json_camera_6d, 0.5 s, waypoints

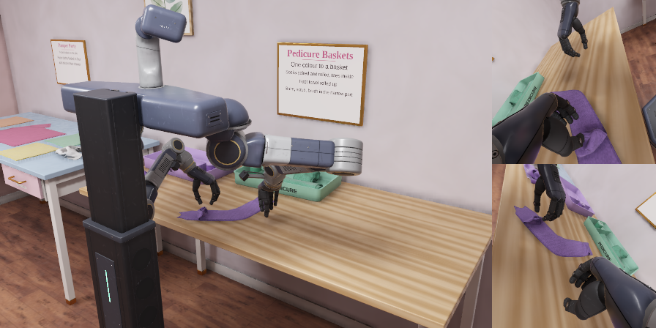R 67 164 1569, 2 95 32, -16 -32 94, 28, tips 15 25 125, 21 68 125, 4 69 125, -13 69 121, -28 71 109. L -153 142 1713, 4 96 29, -100 1 8, 27, tips 15 -26 124, 21 -68 125, 4 -68 125, -13 -69 122, -28 -71 109. Base. Camera 751, -2 -95 -32
{"right": {"position": [0.067, 0.164, 1.569], "rotation": [-0.987, 0.066, -0.146, -0.160, -0.316, 0.935], "gripper": 0.028, "thumb": [0.015, 0.025, 0.125], "index": [0.021, 0.068, 0.125], "middle": [0.004, 0.069, 0.125], "ring": [-0.013, 0.069, 0.121], "little": [-0.028, 0.071, 0.109]}, "left": {"position": [-0.153, 0.142, 1.713], "rotation": [-0.071, 0.296, -0.953, -0.997, 0.015, 0.079], "gripper": 0.027, "thumb": [0.015, -0.026, 0.124], "index": [0.021, -0.068, 0.125], "middle": [0.004, -0.068, 0.125], "ring": [-0.013, -0.069, 0.122], "little": [-0.028, -0.071, 0.109]}, "base": [0.000, 0.000, 0.000]}

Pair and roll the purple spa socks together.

{"right": {"position": [0.067, 0.164, 1.569], "rotation": [-0.987, 0.066, -0.146, -0.160, -0.316, 0.935], "gripper": 0.029, "thumb": [0.015, 0.025, 0.125], "index": [0.021, 0.068, 0.125], "middle": [0.004, 0.069, 0.125], "ring": [-0.013, 0.069, 0.121], "little": [-0.028, 0.071, 0.109]}, "left": {"position": [-0.236, 0.156, 1.724], "rotation": [-0.075, 0.293, -0.953, -0.993, 0.063, 0.097], "gripper": 0.027, "thumb": [0.015, -0.025, 0.124], "index": [0.021, -0.068, 0.125], "middle": [0.004, -0.068, 0.125], "ring": [-0.013, -0.069, 0.122], "little": [-0.028, -0.071, 0.109]}, "base": [0.000, 0.000, 0.000]}
